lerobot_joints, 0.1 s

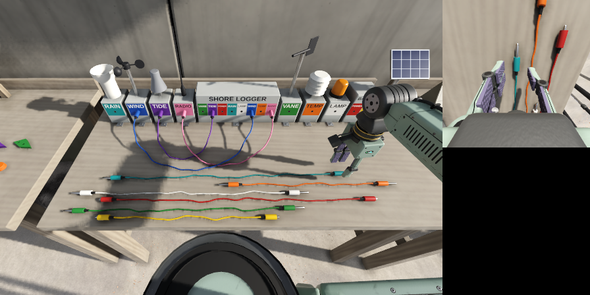R joints 97 102 -93 102 96 -84 92, 581 -381 55, 1 -9 -100, -100 -5 0, 45. Torso joints 619. Base. Head 0 50. Camera 233 0 564, 64 0 -77, 0 -100 0
{"j1.pos": 96.8, "j2.pos": 101.7, "j3.pos": -93.3, "j4.pos": 102.3, "j5.pos": 95.9, "j6.pos": -84.5, "j7.pos": 92.3, "grip.pos": 37, "t1.pos": 619.0, "forward.pos": 0.0, "left.pos": 0.0, "turn_left.pos": 0.0, "pan.pos": -0.1, "tilt.pos": 50.4}

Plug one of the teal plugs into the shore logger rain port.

{"j1.pos": 96.2, "j2.pos": 101.2, "j3.pos": -94.2, "j4.pos": 102.3, "j5.pos": 95.2, "j6.pos": -84.4, "j7.pos": 94.6, "grip.pos": 20, "t1.pos": 619.0, "forward.pos": 0.1, "left.pos": 0.0, "turn_left.pos": 0.0, "pan.pos": -0.1, "tilt.pos": 50.4}
